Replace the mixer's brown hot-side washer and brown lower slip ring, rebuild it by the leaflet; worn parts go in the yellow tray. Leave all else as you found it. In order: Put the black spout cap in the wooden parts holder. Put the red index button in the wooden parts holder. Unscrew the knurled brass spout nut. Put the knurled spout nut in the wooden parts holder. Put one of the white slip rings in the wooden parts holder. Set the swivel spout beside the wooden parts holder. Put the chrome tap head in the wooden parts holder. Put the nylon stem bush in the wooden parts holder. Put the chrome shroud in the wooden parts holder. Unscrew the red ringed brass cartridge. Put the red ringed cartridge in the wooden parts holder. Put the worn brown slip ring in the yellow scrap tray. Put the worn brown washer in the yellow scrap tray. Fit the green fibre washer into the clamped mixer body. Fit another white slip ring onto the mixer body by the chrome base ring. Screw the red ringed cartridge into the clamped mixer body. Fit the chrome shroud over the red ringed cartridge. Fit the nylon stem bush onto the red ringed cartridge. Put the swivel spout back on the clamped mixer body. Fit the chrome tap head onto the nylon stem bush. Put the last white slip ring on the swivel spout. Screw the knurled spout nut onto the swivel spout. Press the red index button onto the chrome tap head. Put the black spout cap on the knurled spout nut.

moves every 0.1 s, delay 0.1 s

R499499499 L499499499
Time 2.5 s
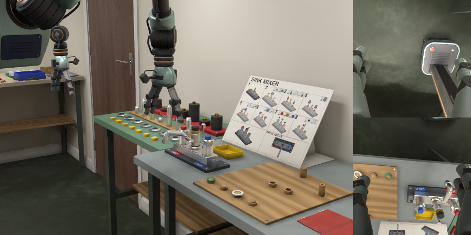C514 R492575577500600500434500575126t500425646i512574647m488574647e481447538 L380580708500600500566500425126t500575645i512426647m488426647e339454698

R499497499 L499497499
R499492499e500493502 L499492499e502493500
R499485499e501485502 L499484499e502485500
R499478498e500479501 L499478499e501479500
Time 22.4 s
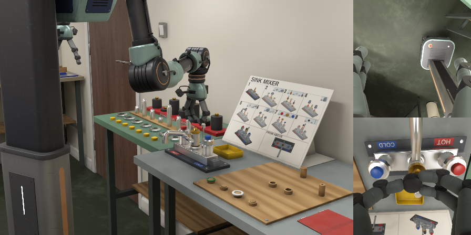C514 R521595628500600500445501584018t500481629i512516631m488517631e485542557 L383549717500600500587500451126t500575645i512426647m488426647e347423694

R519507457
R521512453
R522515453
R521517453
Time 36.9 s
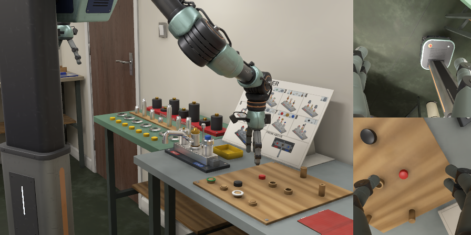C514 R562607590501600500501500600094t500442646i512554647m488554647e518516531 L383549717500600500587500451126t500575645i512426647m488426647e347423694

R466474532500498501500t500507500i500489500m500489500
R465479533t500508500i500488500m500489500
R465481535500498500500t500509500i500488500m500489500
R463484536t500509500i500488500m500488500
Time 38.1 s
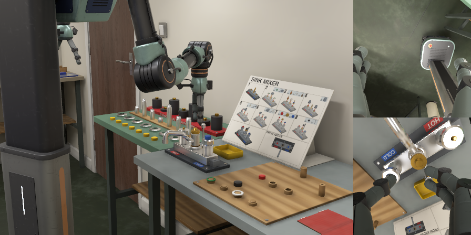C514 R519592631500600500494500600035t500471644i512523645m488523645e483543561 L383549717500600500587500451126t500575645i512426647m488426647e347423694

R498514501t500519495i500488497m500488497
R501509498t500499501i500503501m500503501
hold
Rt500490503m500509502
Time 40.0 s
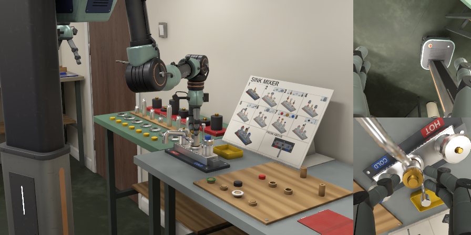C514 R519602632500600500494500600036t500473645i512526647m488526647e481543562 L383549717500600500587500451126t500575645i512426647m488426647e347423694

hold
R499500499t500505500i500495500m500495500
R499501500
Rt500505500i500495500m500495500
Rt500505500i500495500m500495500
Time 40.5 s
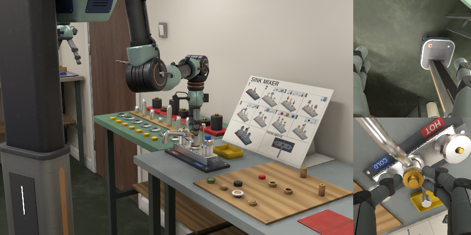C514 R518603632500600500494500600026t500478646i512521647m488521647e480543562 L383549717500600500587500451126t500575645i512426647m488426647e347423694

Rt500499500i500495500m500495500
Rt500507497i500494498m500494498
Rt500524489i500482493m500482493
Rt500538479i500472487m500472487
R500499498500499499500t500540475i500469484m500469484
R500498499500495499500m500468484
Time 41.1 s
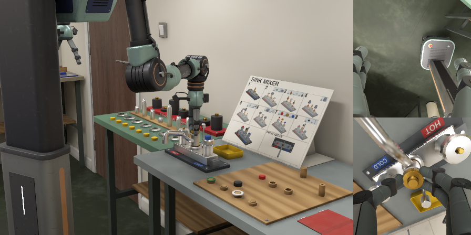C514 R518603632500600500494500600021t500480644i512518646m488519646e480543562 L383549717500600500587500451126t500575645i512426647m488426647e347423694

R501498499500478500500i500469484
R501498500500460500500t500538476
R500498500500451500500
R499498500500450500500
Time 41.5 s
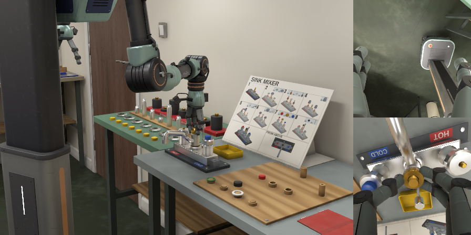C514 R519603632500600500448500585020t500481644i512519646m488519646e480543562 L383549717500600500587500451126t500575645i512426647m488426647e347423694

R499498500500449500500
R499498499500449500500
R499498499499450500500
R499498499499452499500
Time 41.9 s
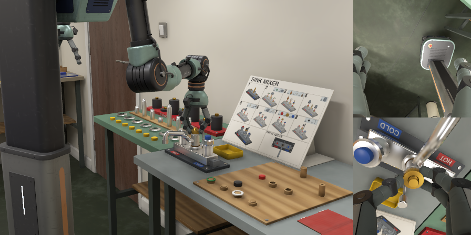C514 R519603632500600500404500528020t500481644i512519646m488519646e481543562 L383549717500600500587500451126t500575645i512426647m488426647e347423694

R499498499500470499500
R499498499500489500500
R499498499500498500500
hold
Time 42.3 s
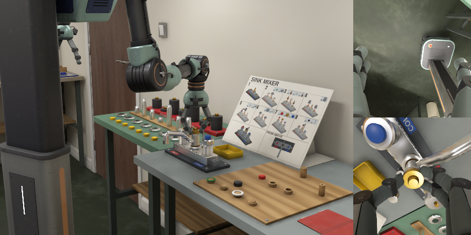C514 R519603633500600500400500501020t500481644i512518646m488519646e481543563 L383549717500600500587500451126t500575645i512426647m488426647e347423694

Rt500530485i500475489m500475489
R499498498500501500500t500511496i500491497m500491497
R499498498500503500500t500499500i500501500m500501500
R499499498500503500500t500498500i500502500m500502500
R499499499500506500500t500498500i500502500m500502500
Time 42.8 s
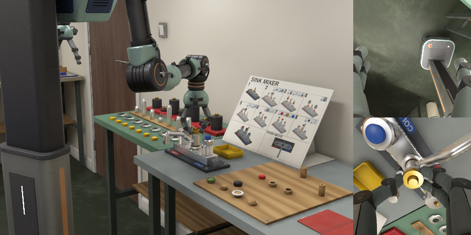C514 R519603632500600500400500504025t500478645i512520646m488520646e481543562 L383549717500600500587500451126t500575645i512426647m488426647e347423694

R500499499500522500500
R500499498500539499500i500501500m500501500
R500499498500547499500t500501499
R499499498501546500500
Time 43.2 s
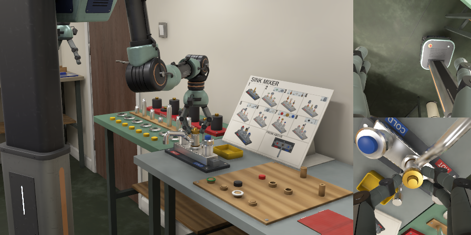C514 R519603632500600500409500542028t500477645i512521647m488522646e480543562 L383549717500600500587500451126t500575645i512426647m488426647e347423694

R494499494501529500500t500501500
R488499490500511500500t500502500
R483499497
R485499509
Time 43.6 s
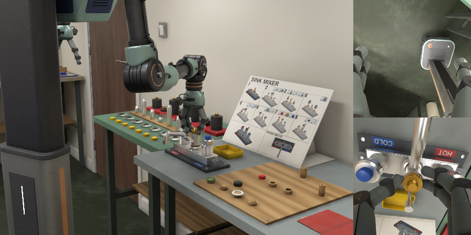C514 R516602630500600500429500570027t500478644i512522647m488523647e476543560 L383549717500600500587500451126t500575645i512426647m488426647e347423694

R499500516t500499500i500502500m500501500
R515499519t500503499
R526498516t500507499
R529498509t500512498
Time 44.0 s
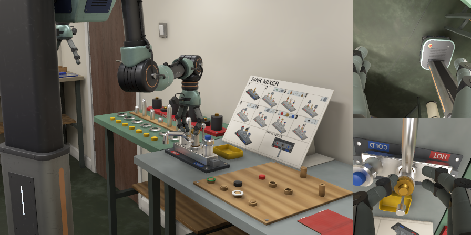C514 R516602634501600499429501571038t500468646i512523647m488523647e479543566 L382549716500600500587500451126t500575645i512426647m488426647e348423694

R519500492t500513497
R508499477t500504499
R492498471t500498501
R481499471t500496501i500492499
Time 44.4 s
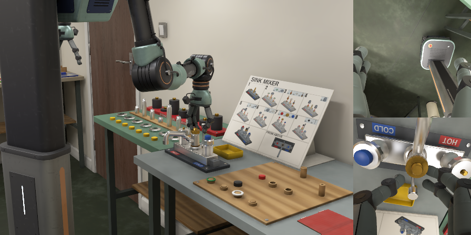C514 R523602632500600500429500570031t500481644i512534648m488523647e484542559 L383550718500600499587500451126t500575645i512426647m488426647e347423694

R477500482i500487498
R478501496m500489498
R484501513i500498499m500489497
R491500523t500499500i500501500m500497499
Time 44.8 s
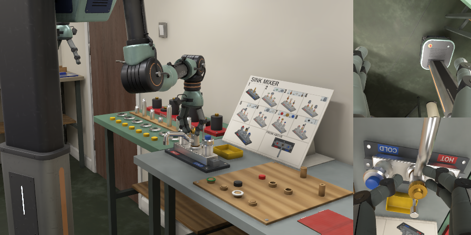C514 R513602627500600500429500570029t500477645i512522646m488524647e475543559 L382549716500600500587500451126t500575645i512426647m488426647e347423694

R505500523
R518499519t500499501m500502501
R528497515
R528498507t500510498i500501500
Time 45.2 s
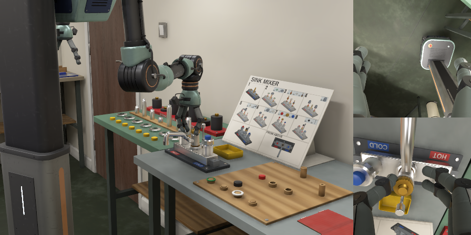C514 R517602635501600499429501571040t500466647i512523646m488523646e479543567 L382549716500600500587500451126t500575645i512426647m488426647e348423694

R519499490t500510498
R507499475t500503499
R492498470t500499500
R481500472i500491499
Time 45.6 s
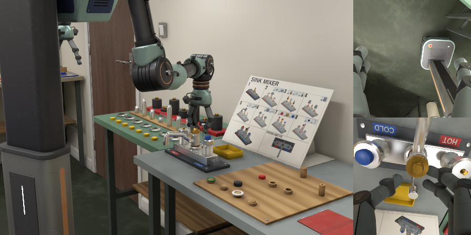C514 R523602632500600501429500570035t500477645i512535648m488524647e484542559 L383550718500600499587500451126t500575645i512426647m488426647e347423694

R477501483499500500500i500487498
R477501495m500489498
R483500511i500498499m500489498
R491500522i500501500m500497499
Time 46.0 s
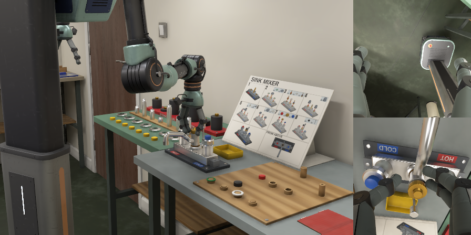C514 R513602627500600500429500570031t500475645i512522646m488525647e475543559 L382549716500600500587500451126t500575645i512426647m488426647e347423694

R505500523
R518499519m500502501
R527497515
R527498506t500511499
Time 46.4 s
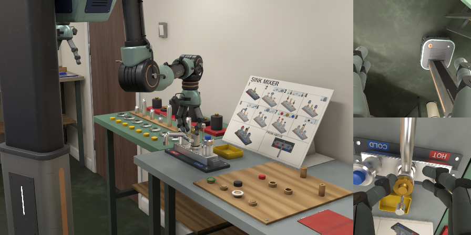C514 R517602635500600499429501571040t500466646i512523646m488524646e480543567 L382549716500600500587500451126t500575645i512426647m488426647e348423694

R518499489t500510499
R507499475t500503500
R492499471t500499500i500499500
R481500472i500491499
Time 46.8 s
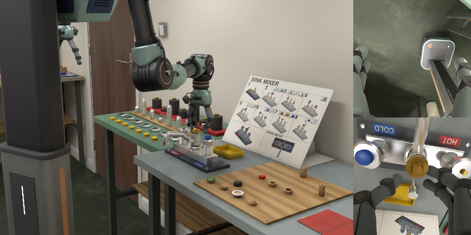C514 R523602632500600501429500570035t500477645i512534648m488524647e484542559 L383550718500600499587500451126t500575645i512426647m488426647e347423694

R477500482i500487498m500498499
R478501495m500489498
R483500512i500499500m500489498
R491500522m500496499
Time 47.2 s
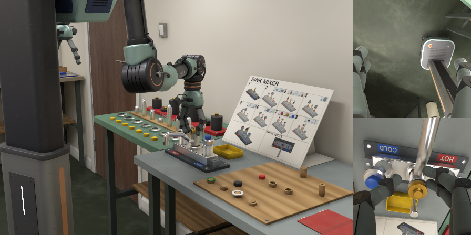C514 R514602627500600500429500570031t500475646i512522646m488525647e475543559 L383549716500600500587500451126t500575645i512426647m488426647e347423694

R505500523m500499500
R518499519i500501500m500501500
R527497515
R527498506t500511498
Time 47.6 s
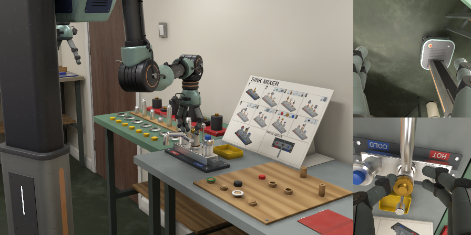C514 R517602635500600499429501571040t500466647i512523647m488523646e480543567 L382549716500600500587500451126t500575645i512426647m488426647e348423694

R518499489t500510498m500501500
R507499475t500503499
R492499470t500499500
R481500472i500491498
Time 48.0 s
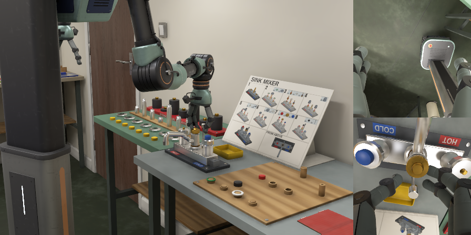C514 R523602632500600501429500570035t500477645i512535648m488524646e484542559 L383550718500600499587500451126t500575645i512426647m488426647e347423694

R477500483i500487498
R477501495m500490499
R483501511i500498500m500489498
R491500521i500501500m500496499
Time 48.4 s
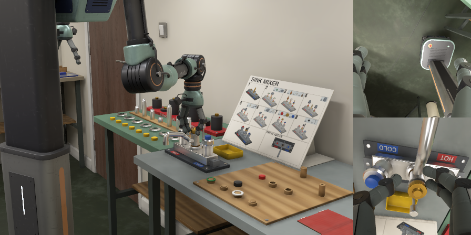C514 R514602627500600500429500570031t500475645i512522646m488525647e475543559 L383549716500600500587500451126t500575645i512426647m488426647e347423694

R505499524m500499500
R518499519m500501500
R527498515
R527498506t500511498m500501500
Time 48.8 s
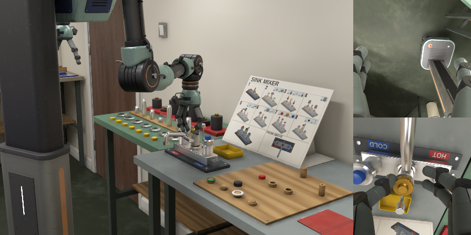C514 R517602635500600499429501571040t500466647i512524646m488523646e480543567 L382549716500600500587500451126t500575645i512426647m488426647e348423694

R518499489t500510498
R507499475t500503500
R492499471t500499500
R482500473t500498501i500491499
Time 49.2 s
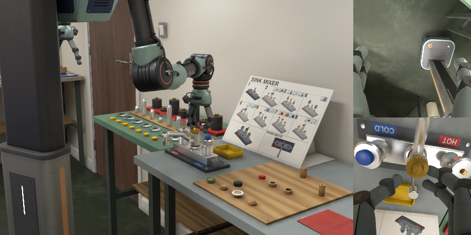C514 R523602632500600501429500570035t500477645i512534648m488523646e484542559 L383550718500600499587500451126t500575645i512426647m488426647e347423694

R481500486i500487498m500498500
R486501501m500490499
R498500512i500499500m500489498
R508500514m500493499
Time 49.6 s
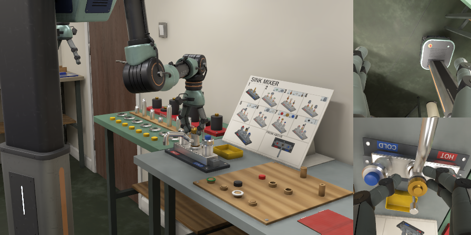C514 R516602629500600500429500570032t500475646i512522646m488526647e479543560 L382549716500600500587500451126t500575645i512426647m488426647e347423694

R508500509m500498500
hold
Rm500502500
hold
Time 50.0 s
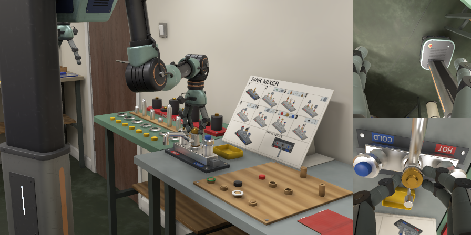C514 R519602633500600500429500570031t500475646i512523647m488522647e480543562 L383549717500600500587500451126t500575645i512426647m488426647e347423694

hold
hold
R495500494
R489499491
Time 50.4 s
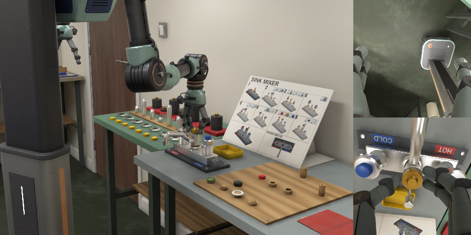C514 R518602632500600500429500570032t500475646i512523647m488524646e480543561 L383549717500600500587500451126t500575645i512426647m488426647e347423694

R484499497
R485499508
R499499515
R515499518
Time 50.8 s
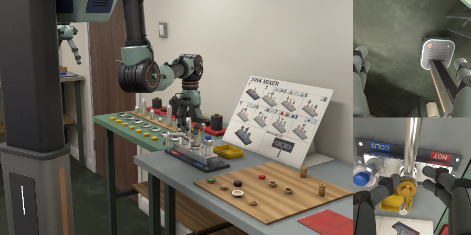C514 R513602632500600499429500571035t500471646i512523647m488524646e475544564 L383549717500600500587500451126t500575645i512426647m488426647e347423694

R526499515t500506499
R527499507t500511498
R519499490t500510497
R508499476t500503499
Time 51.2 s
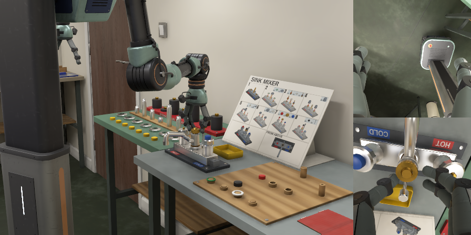C514 R522602636500600500429500570031t500475646i512523647m488524646e484543565 L383549717500600500587500451126t500575645i512426647m488426647e348423694

R492499470t500499500
R481500471
R477500482i500487498
R478501496m500489499
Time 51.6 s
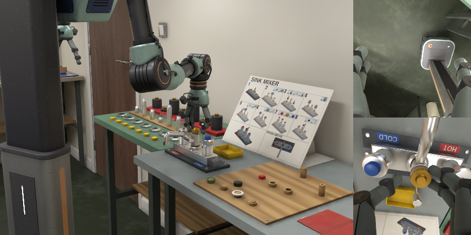C514 R518602628500600501429500571037t500476645i512526647m488534648e480542556 L382549717500600500587500451126t500575645i512426647m488426647e347423694

R483500512i500498499m500489498
R491500523i500501500m500496499
R505500523m500499500
R518499519m500501500
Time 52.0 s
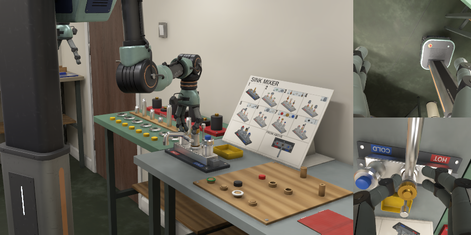C514 R512602632500600499429501571032t500473645i512523646m488522646e475544564 L383549717500600500587500451126t500575645i512426647m488426647e348423694

R527497514
R527498506t500510498m500501500
R518499489t500510498
R507499476t500503500
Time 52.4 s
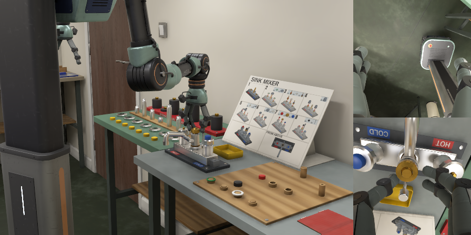C514 R522602636500600500429500570032t500475645i512523646m488523646e484543565 L383549717500600500587500451126t500575645i512426647m488426647e348423694

R493499471t500500501
R482500472t500498501i500492499
R477500482i500487498
R477501494m500490499
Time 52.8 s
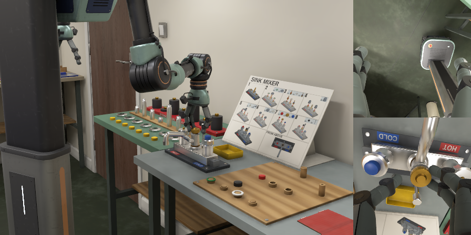C514 R518601628500600501429500571037t500476646i512527647m488533648e480542556 L382549717500600500587500451126t500575645i512426647m488426647e347423694

R483501511i500498500m500489499
R491500522i500501500m500496499
R505499524m500500499
R518499519m500502500
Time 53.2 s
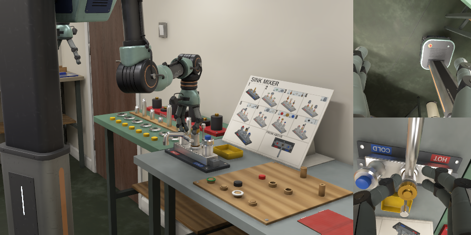C514 R512602632500600499429500571032t500473646i512523647m488522646e475544564 L383549716500600500587500451126t500575645i512426647m488426647e348423694

R527498514
R527499506t500511498
R517499489t500509498
R507498475t500503499
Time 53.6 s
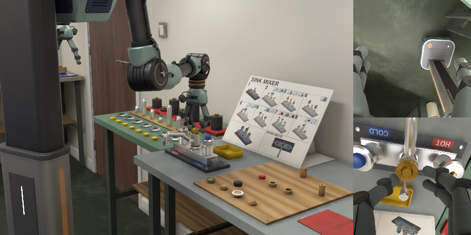C514 R522602636500600500429500570032t500475646i512524646m488524646e484543565 L383549717500600500587500451126t500575645i512426647m488426647e348423694

R492498470t500499500
R481500472
R477501483i500486498
R478501495m500489498
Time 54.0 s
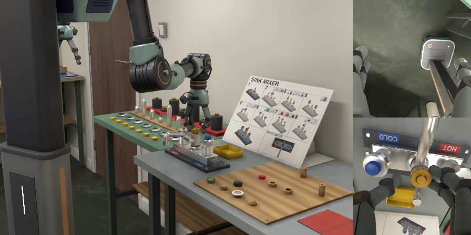C514 R518601628500600501429500571037t500475645i512527647m488533648e480542556 L382549717500600500587500451126t500575645i512426647m488426647e347423694

R483500511i500498500m500489498
R491500522i500501500m500496499
R505500524i500502500m500500501
R517499519m500502501
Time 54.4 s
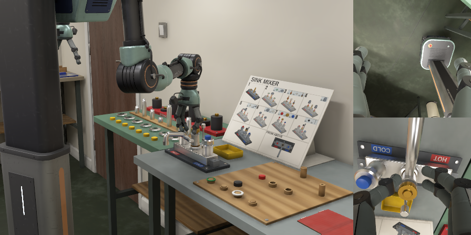C514 R512602632500600499429500571033t500473646i512523646m488522646e475544564 L383549717500600500587500451126t500575645i512426647m488426647e348423694

R524497511t500505499
R520499501t500511498
R507500492t500510498
R495499489t500503500
